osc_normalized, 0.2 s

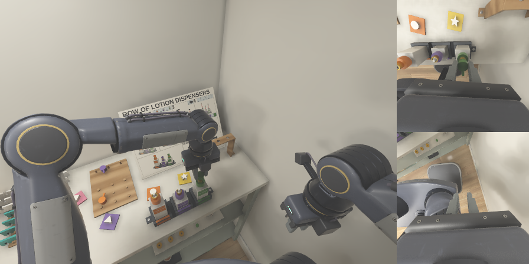R 169 -271 240, 0 0 -100, 0 -100 0, 20. L 403 -84 155, 0 0 -100, 19 -98 0, 25. Base. Camera 52 -15 697, 71 -12 -69, -17 -98 0

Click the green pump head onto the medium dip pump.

[-0.003, 0.001, 0.001, 0.000, 0.000, 0.000, 0.64, -0.001, 0.001, -0.038, 0.000, 0.000, 0.000, 0.75, 0.000, 0.000, 0.000]
